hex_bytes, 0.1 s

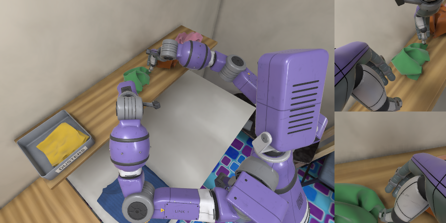R -91 644 714, -38 92 -5, -13 0 99, 30, tips 15 24 124, 21 69 125, 4 69 125, -13 69 122. L -140 566 443, -9 95 30, 28 31 -91, 32, tips 15 -24 124, 21 -70 125, 4 -70 125, -13 -71 121. Base. Camera 1826, 0 83 56, 100 0 0

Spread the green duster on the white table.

8017F8857800800800B0E800800800800800800800800800800800800800800800800800800AB7800800800800800800800800800800800800800800800
